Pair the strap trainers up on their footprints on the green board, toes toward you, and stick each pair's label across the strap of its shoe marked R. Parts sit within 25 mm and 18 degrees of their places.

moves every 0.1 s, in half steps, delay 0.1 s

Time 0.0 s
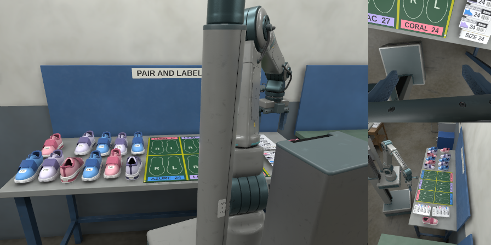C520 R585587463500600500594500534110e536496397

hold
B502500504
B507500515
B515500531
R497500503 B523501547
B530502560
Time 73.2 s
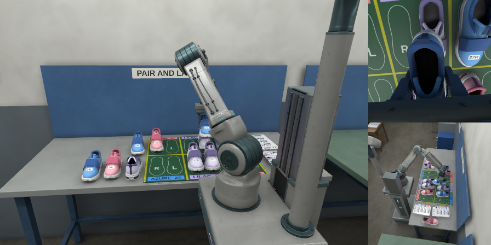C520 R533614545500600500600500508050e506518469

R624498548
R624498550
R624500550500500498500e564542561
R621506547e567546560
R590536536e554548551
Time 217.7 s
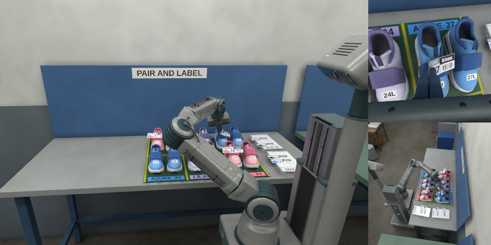C520 R552623551518584551598482496000e496579446

R496512507498478536521e575436521
R499506504499486524500
R498502500500494510500
R498500500
hold
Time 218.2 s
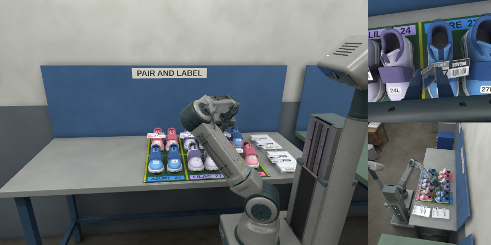C520 R551625553490586550599506510021e510566450

hold
hold
R503504503500500500487
R505508507
R505508507
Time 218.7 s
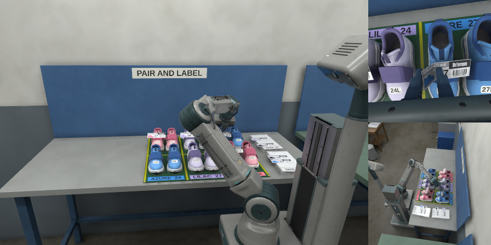C520 R551625553490586550599506510020e510567450

R502504502500500500497
R500504500
R500504502500500500507
hold
R500504502
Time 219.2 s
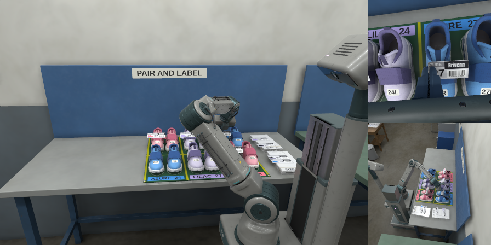C520 R552626554489586550599506510004e510567451

hold
hold
R500500500
hold
R500502500
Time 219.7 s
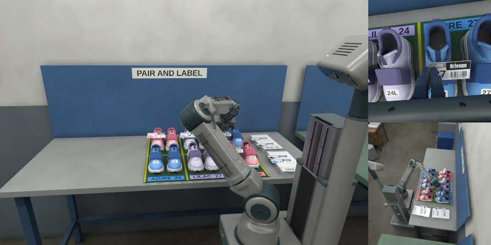C520 R552627554489586550599506510004e510567451

hold
hold
R500502500
hold
hold
R500504502
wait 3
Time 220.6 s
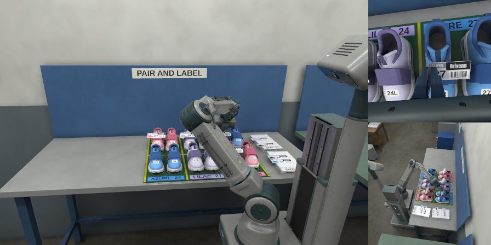C520 R552627554490586550599506510004e510567451

hold
R500498500
R498492498
hold
R500494498
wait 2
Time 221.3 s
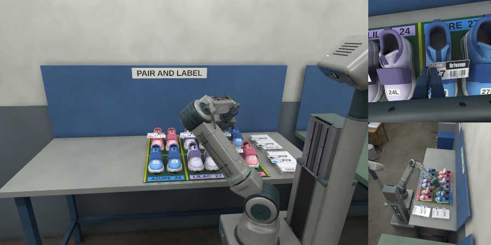C520 R552626554489586550599506510004e511566450

hold
R498504500
R496508501
R496508501
hold
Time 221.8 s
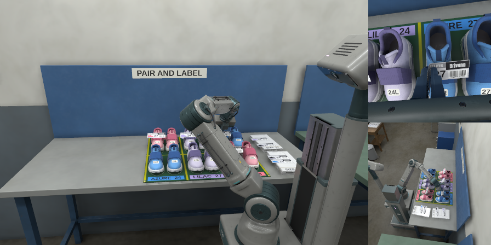C520 R551627554489586550599506510004e510567450

hold
hold
hold
R500502500
hold
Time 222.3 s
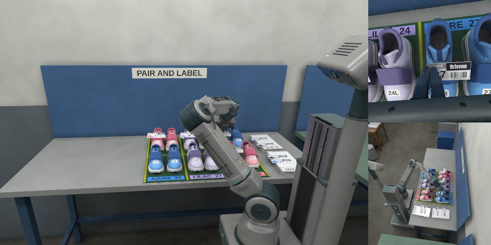C520 R551627554489586550599506510004e510567451

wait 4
R500502500
hold
R498504500
hold
hold
hold
R500496500
R500490500
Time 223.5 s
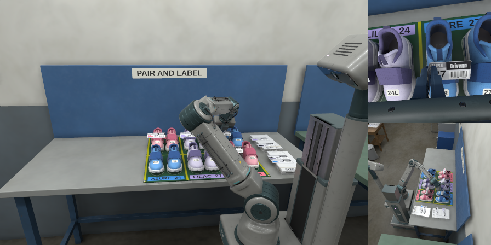C520 R551627554490586550599506510004e510567450

R500490500
hold
hold
R497490497
R493484494e493502492
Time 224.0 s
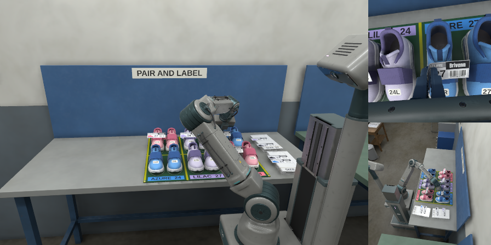C520 R551626554489586550599506510004e511566450

R497494497
R503512503
R507514506
hold
hold
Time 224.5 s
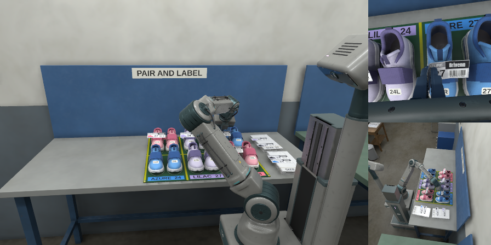C520 R551626554489586550599506510004e510567450

hold
hold
R500504500
R500506500
hold
R500502502
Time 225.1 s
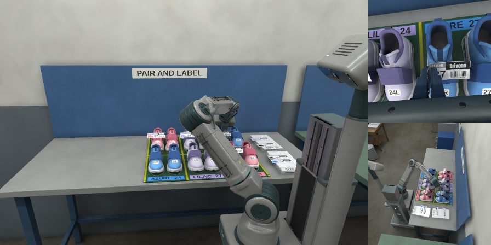C520 R551627554489586550599506510004e510567450

hold
hold
hold
hold
R500502500
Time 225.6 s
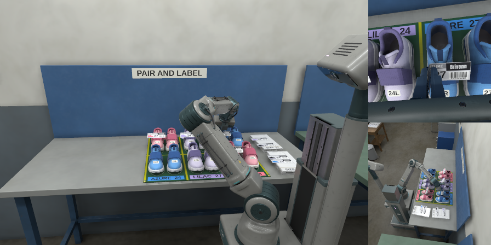C520 R551627554489586550599506510004e510567451

hold
hold
hold
R500502500
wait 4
R500504500
hold
hold
R500496498
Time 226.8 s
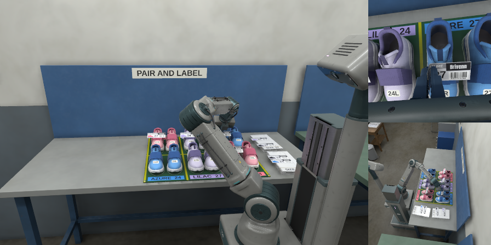C520 R551627554489586550599506510004e510567451

R500492498
R500490498
hold
hold
hold
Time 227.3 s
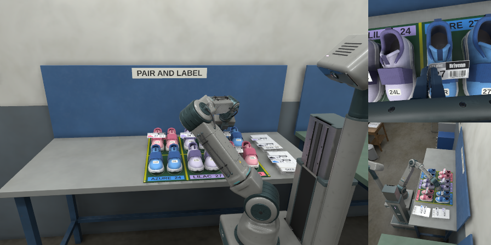C520 R551626554489586550599506510004e510566450

R500504502
R501506504
hold
hold
R500500500
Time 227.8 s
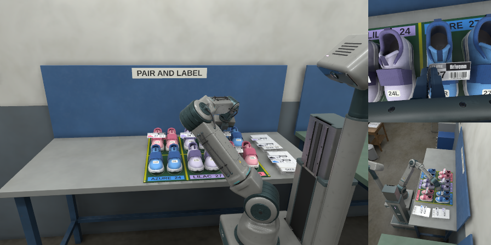C520 R551627554489586550599506510004e511567451

hold
R500502500
hold
hold
hold
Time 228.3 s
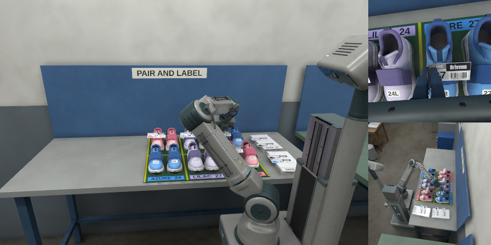C520 R551627554489586550599506510004e511567451

R500502500
hold
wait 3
R500502500
hold
hold
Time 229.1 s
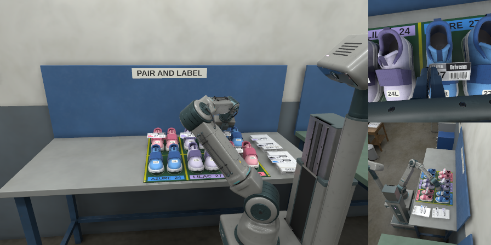C520 R551627554489586550599506510004e511567451

hold
R498496500
R498490498
hold
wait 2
R502498500500500500526
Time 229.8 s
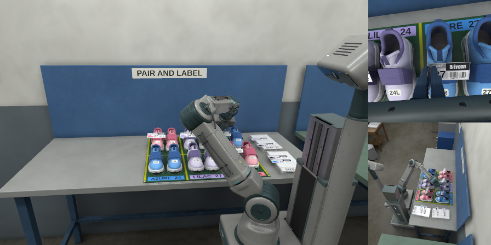C520 R551626554489586550599506510004e511566450

hold
hold
hold
R500500500500500500518
R498500500
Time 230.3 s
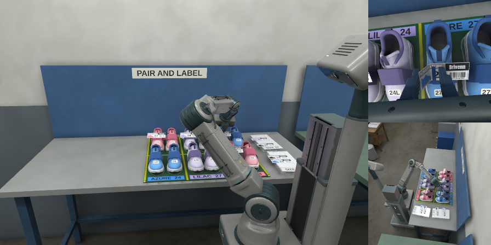C520 R551626554489586550599506510030e511566450

R496500499
R494500499
R494500501
R494500501
R492500500
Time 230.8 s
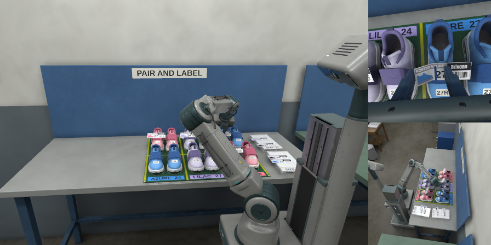C520 R550626554489586550599506510048e510566450

R492500498
R496500499500500500518e492508500
R506500499e497506505
R514500501e503500507
R514500501
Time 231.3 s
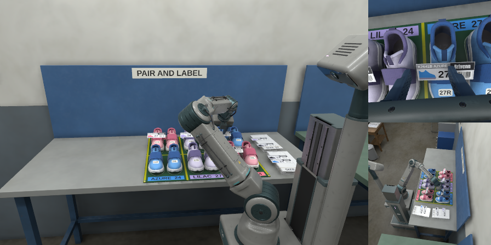C520 R549626554490586550599506510066e509567450

hold
hold
hold
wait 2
R504474501498500498500
R514450503497500497500
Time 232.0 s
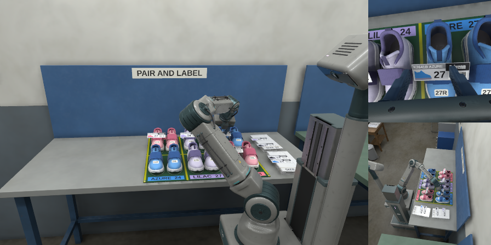C520 R551626554489586550599506510066e510567451

R545440510490500492500
R580452518480500487500e539502562
R607472526473500482500e551516591
R621492529469500481500e561526604
R626502530470500479500e572532608
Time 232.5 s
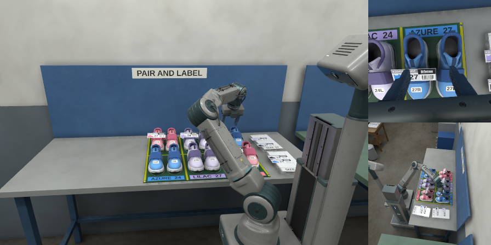C520 R568615558499593537599497510066e518567461

R630502531470500479500e581538606
R629502529468500479500e588546602
R625508528470502479500e596550595
R605534523473500482500e577554577
R578560517480500487500e551552556
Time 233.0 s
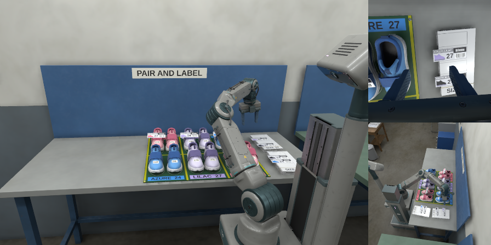C520 R600616566516598510598483512066e538577487

R543568512489500493500e517540534
R515554505
R500528500
R498510500
hold
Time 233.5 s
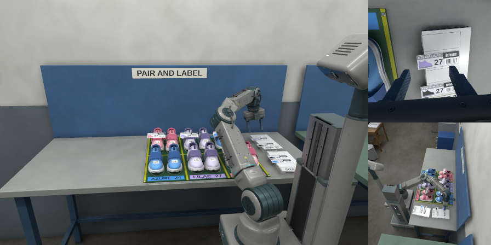C520 R608629568520598503597480513066e544585496

hold
R508532500
R514562501500502498500
R516576502
R514558501e495526513
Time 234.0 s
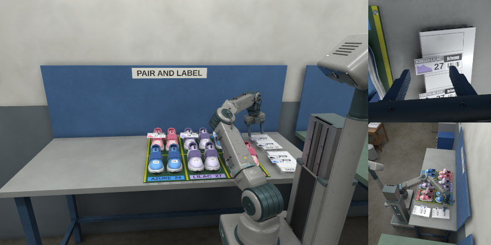C520 R610637568521598503597479513066e543587497

R516530500
R518508502
R514486503
R512476501
R512474501
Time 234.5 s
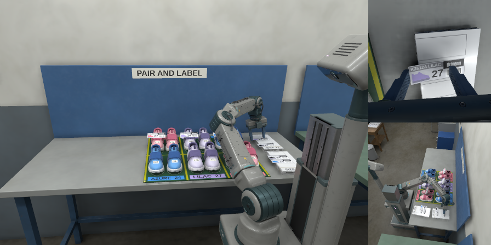C520 R613641568521598503597479513066e544590499

R514476501
R516482502
R518484502500500500468
hold
R504496501
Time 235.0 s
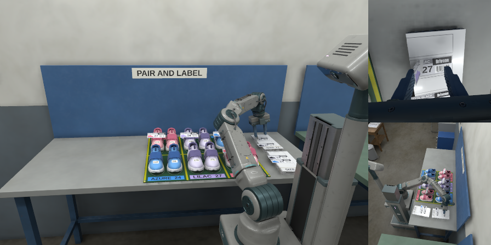C520 R617636569521598503597479512036e548588499

hold
R500502500500500502488
R490512498499500506500
R482524498497500512500
R480528498499500514500
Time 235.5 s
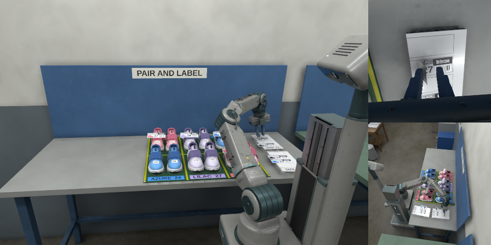C520 R616637569518598502597481513022e549588499

R486524499499500514500
R490514498e503506505
R498510500499500504497
hold
hold
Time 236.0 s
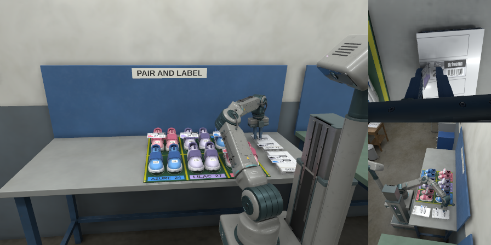C520 R613641568510599501599490513020e550589500

hold
hold
hold
R500502500500500500481
hold
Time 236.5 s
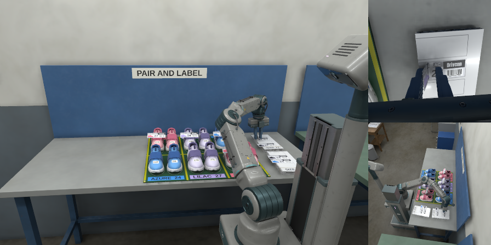C520 R613641568510599501599490513019e551589500

hold
hold
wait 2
R506484501502500490500
R514466501504500480500
R526454504508500471500
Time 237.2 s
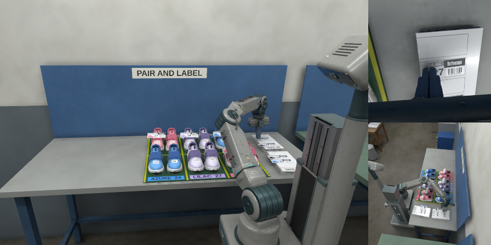C520 R614639568514599502598486512000e550589500

R538454506514500466500
R537444508520502467500e462492485
R527426506524502475500e467484482
R516402503518502485500e492472480
R502386498510500494500e515462481
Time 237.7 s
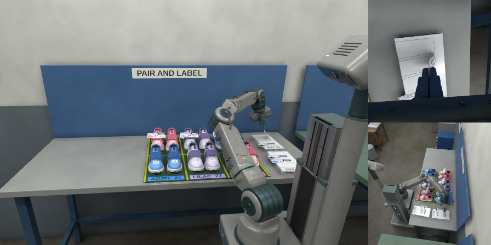C520 R621624570537591516592461507000e542586496

R478388479505500497500e499456469
R448406458507502497500e459456452
R416446434509502498500e413462431
R402480423509502498500e386472415
R394500415508502500500e378484405
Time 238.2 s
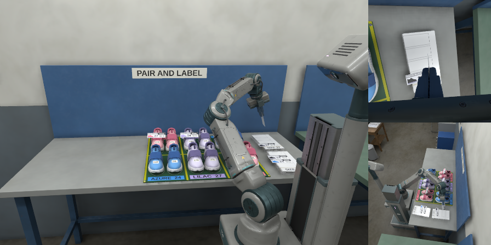C520 R610602561540589522591458503000e535576485

R392502414508502500500e383494398
R394504413511502498500e390504396
R394504415511502498500e397516391
R392502414509502498500e405526391
R392502414509502498500e414536391
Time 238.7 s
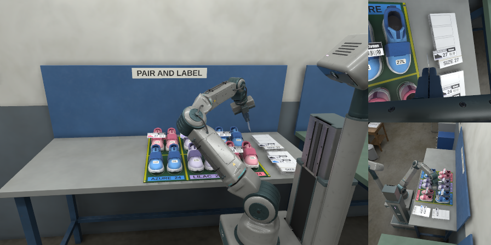C520 R584602539541586530590457498000e507575459

R392502414509502498500e420544390
R392502414509502498500e426552389
R392502414509502498500e435560389
R392502414510502500500e444566391
R394502415510502500500e454572393
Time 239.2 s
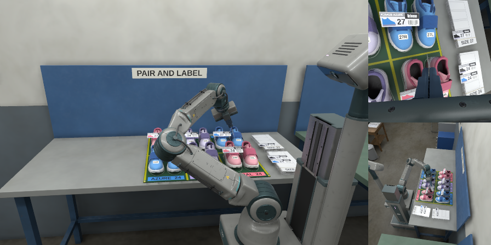C520 R557602517543582537590456493000e488586431

R394500415508502500500e464572396
R392502414509502498500e472578397
R392500414509502498500e482574398
R390502414511502498500e501554385
R393504419511502498500e519530377
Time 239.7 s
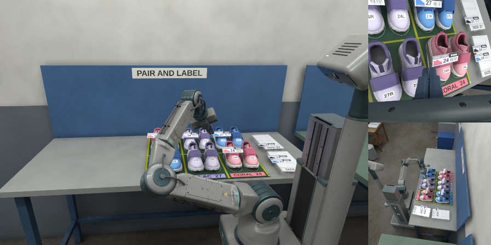C520 R530602496544578544589456488000e479604404

R401528437508502500500e516540401
R416552465506502499500
R446562496
R475552513
R497530516
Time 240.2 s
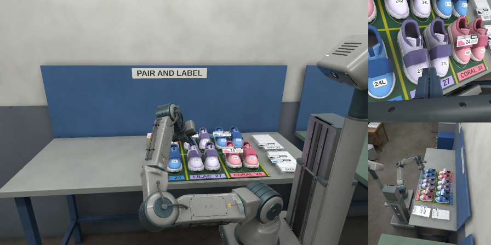C520 R510612485546574549588456484000e481616384

R500512508500500500500
hold
hold
R499520522502506492500
R499538543502510490500e480538545
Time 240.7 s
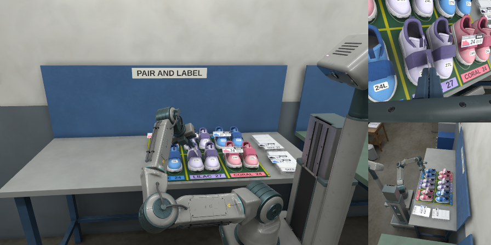C520 R510614487546574548588456484000e481618385

R496540544501500506500
R500522527498484528500
R501512513497476542500
R497512512496474546500e525420481
R496514509496474544500
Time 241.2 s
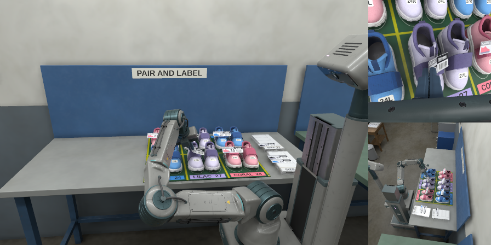C520 R510622495530581550595471491000e480615388

R496512509497476540500
R496514507498476538500
R498512508498478536521
R499508504499486524500e520456504
Re505488505
